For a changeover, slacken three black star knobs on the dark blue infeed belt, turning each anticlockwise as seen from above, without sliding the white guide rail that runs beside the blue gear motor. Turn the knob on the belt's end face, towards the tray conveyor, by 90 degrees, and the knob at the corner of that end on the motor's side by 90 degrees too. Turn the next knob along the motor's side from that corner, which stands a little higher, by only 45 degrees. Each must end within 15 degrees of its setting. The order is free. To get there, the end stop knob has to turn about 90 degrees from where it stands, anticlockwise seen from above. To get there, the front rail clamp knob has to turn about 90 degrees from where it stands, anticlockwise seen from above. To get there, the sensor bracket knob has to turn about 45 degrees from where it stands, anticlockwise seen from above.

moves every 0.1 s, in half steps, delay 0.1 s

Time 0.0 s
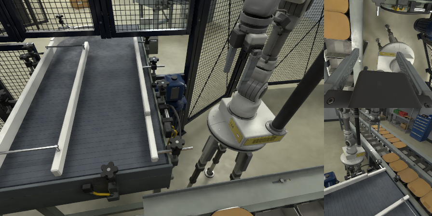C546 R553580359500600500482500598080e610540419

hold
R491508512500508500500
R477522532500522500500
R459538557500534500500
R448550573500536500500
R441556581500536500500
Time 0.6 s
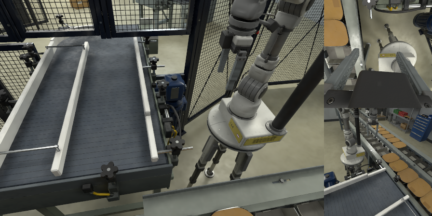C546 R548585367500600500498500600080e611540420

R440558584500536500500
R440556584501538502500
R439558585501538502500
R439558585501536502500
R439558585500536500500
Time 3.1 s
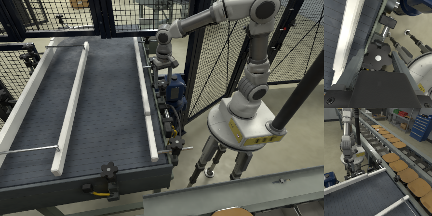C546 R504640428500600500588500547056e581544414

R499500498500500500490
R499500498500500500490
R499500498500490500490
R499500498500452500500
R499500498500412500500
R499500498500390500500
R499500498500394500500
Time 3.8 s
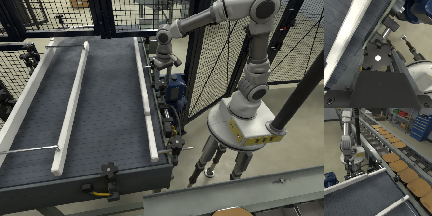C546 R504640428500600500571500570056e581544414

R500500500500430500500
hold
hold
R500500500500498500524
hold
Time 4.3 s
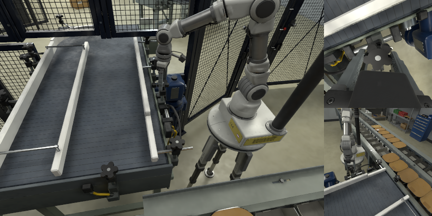C546 R504640428500600500530500596056e582544415

hold
hold
hold
R501482497
R501454497
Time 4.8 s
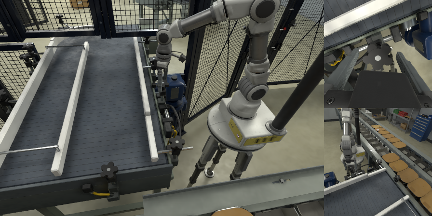C546 R504640428500600500529500596080e582544415

R504438472500508500500
R511446436500518500500
R518470401500526500500
R522492387500528500500
R523510385499528498500
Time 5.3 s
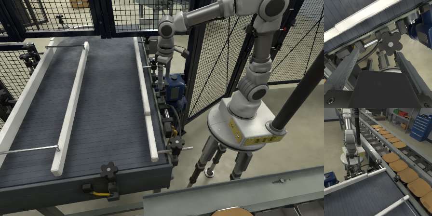C546 R506630417500600500538500592080e588542414

R520514384499528498500
R519516382500528500500
R521516381498528501500
R522516383498528501500
R522516383498528501500
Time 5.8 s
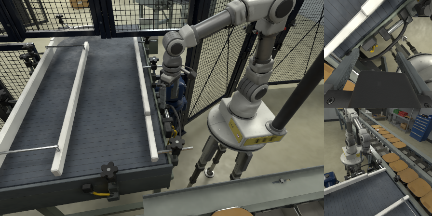C546 R511633388500600501559500581080e589542410

R522516383500528500500
R520518384500528500500
R518526392499528498500
R517538402498528501500
R512548430498528501500
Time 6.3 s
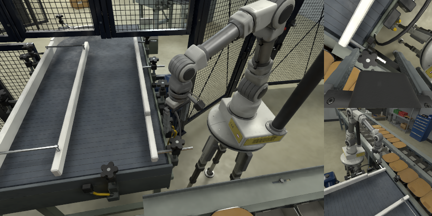C546 R516637360500600501577499564080e584544401

R506554464498528501500
R503550489499522498500e490510476
R500542500500512500500
R502526499
R500512500498500501500
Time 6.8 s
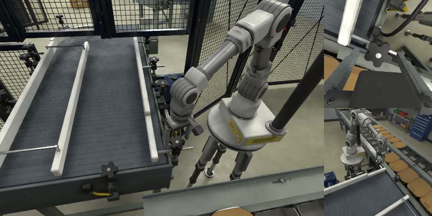C546 R518649350500600501588499548080e580547393

hold
hold
R500500500500500500490
hold
hold
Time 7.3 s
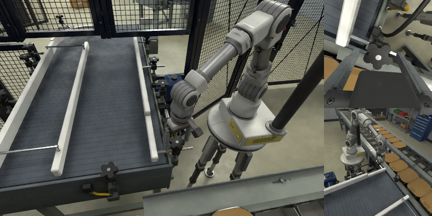C546 R518651350500600500588500548074e580548393

hold
R500500500500500500460
R500500500500500500460
R500498500500500500460
R500498500500500500490
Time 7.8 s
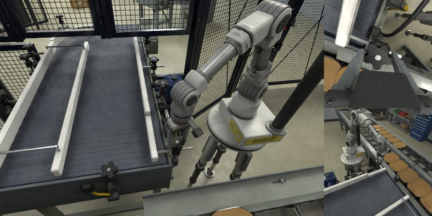C546 R518651350500600500588500548056e580548393

R500498500500498500490
R500498500500472500490
R500498500500430500500
R500498500500398500500
R500498500500386500500
R500498500500384500500
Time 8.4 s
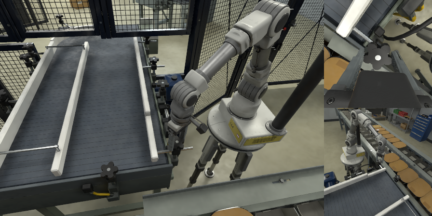C546 R518651350500600500563500577056e579548394

R500498500500384500500
R500498500500384500500
R500498500500384500500
R500498500500412500500
R500498500500454500500
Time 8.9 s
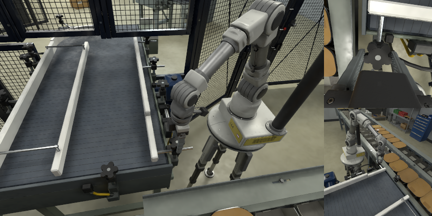C546 R518651350500600500471500596056e577548397

hold
hold
hold
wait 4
R501496502500500500524
hold
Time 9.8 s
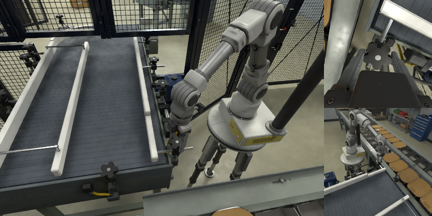C546 R518651350500600500452500588056e577548398

hold
R500502500
R500496500
R499470498
R490446494
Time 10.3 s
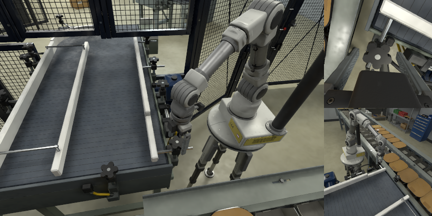C546 R518650350500600500452500588080e577547398

R459440482496508505500
R428454468494514510500
R406478458494518513500
R396498454494518513500
R391510453495520515500
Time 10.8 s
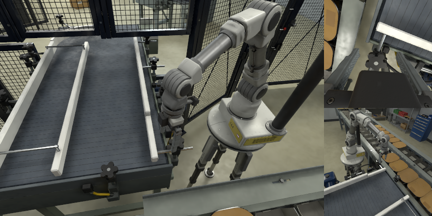C546 R506639345494600497459500591080e574549396

R391512453495518515500
R392510450495518515500
R391512453495518515500
R391514453496518516500
R395520455496518516500
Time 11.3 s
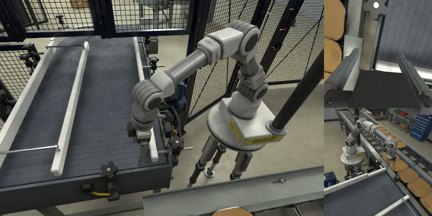C546 R479641334483598495474500597080e558562385

R407530460497518515500
R425544467497518515500
R454550481498520517500
R477550493497518515500
R495540499497510511500
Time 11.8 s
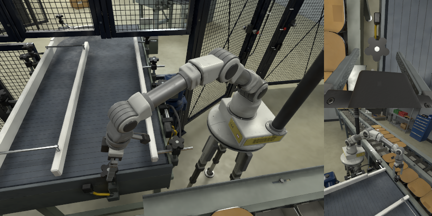C546 R459650325470595497490499599080e548578375

R498532501499504505500
R500518500
hold
hold
hold
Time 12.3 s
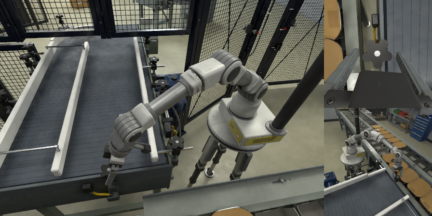C546 R458656325466594498495500600080e549578373

hold
hold
R500502500
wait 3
R500500500500500500490
R502500499
hold
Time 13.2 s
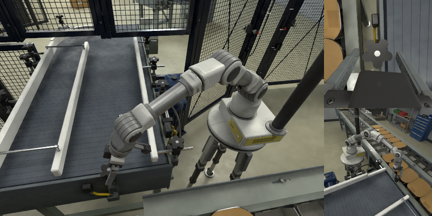C546 R458656325466594498495500600071e549578373

hold
R500500500500500500460
R500500500500500500460
R499500503500500500460
R499500503500500500490
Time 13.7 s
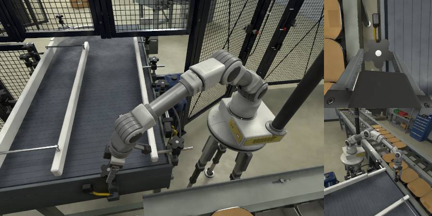C546 R458656324466594498494500600057e549578373

R499500503500500500490
R499500503500490500490
R499500503500476500500
R499500503500462500500
R499500503500458500500
R499500503500458500500
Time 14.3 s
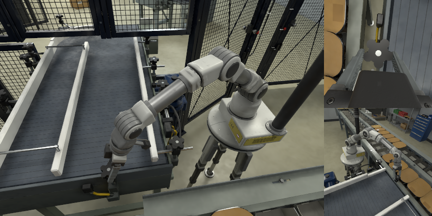C546 R458656324466594492477500597057e548576376

R499500503500458500500
R498500504500456500500
R498500504500456500500
R498500504500458500500
R498500504500458500500
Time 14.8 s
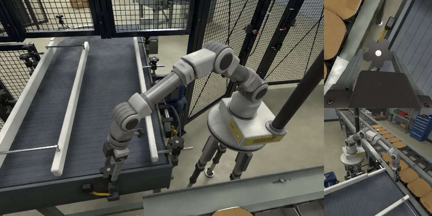C546 R458656325471594481445500583057e545575383

R498500504500458500500
R498500504500458500500
R498500504500458500500
R498500504500456500500
R497500502500456500500
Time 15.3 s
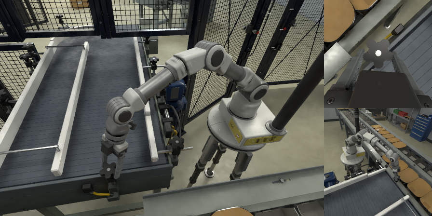C546 R458656325480594472419500559057e540577390

R497500502500458500500
R497500502500458500500
R497500502500458500500
R497500502500458500500
R497500502500458500500
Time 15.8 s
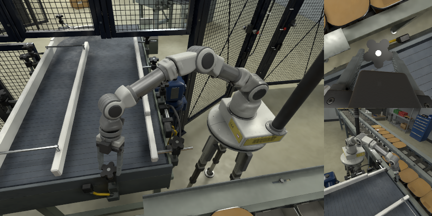C546 R458656325491594467404500527057e534583393

R497500502500458500500
R497500502500458500500
R497500502500468500500
R497500502500482500500
hold
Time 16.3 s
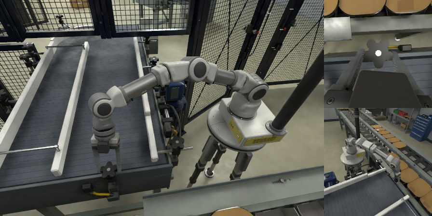C546 R458656325501594466400500496057e529592392

hold
R497500502500500500523
hold
hold
hold
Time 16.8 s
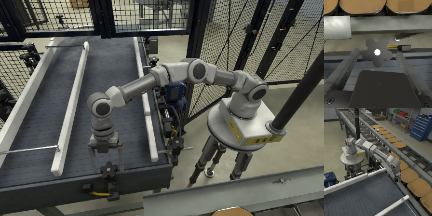C546 R457656325502594466400500495080e529594392

R500492500
R500468500
R506438503
R520410511
R538400522
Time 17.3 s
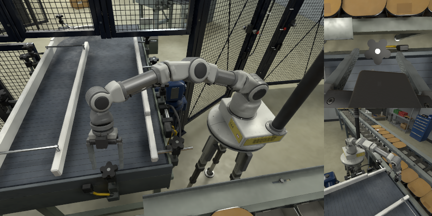C546 R458649326502594466400500495080e530593391

R551408531
R551430531
R533460520
hold
R500500500
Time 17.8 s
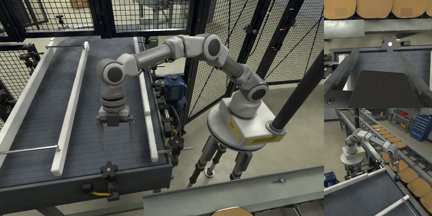C546 R468631331501594466400499495080e538575399

hold
hold
hold
hold
hold
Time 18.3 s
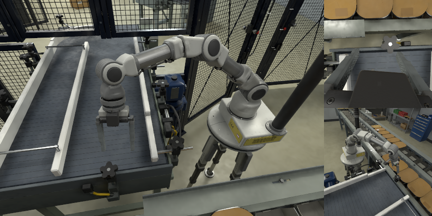C546 R468631331502594466400500495080e538575399

hold
hold
hold
hold
hold
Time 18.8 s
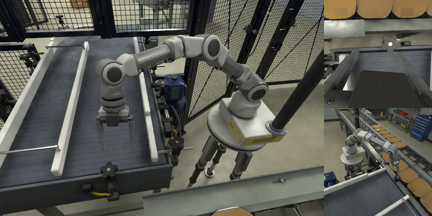C546 R468631331502594466400500495080e538575399

done
